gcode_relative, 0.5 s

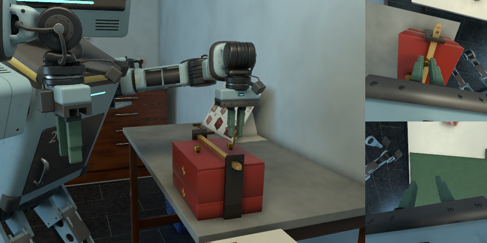R 411 -336 291, 1 0 -100, 88 -48 1, 41. L 575 124 241, -1 0 -100, -75 -66 1, 13. Base. Camera 836 -780 479, -41 88 -22, 91 43 1

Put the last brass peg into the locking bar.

T2 G91 G1 X21.1 Y-49.1 Z-5.7 A0.0 B0.0 C0.0 S0.0
